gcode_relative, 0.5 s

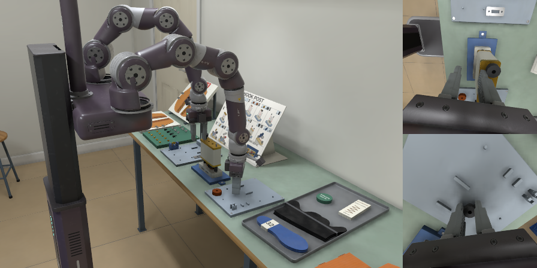R 444 -210 31, 0 1 -100, -64 -76 -1, 22. L 405 24 169, 0 0 -100, 99 -15 0, 35. Base. Camera -273 -1250 742, 44 82 -36, 88 -47 1

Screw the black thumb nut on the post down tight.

T1 G91 G1 X0.2 Y0.6 Z0.1 A0.0 B0.0 C0.0 S0.0
T2 G91 G1 X8.5 Y31.6 Z-1.1 A0.0 B0.0 C0.0 S35.1
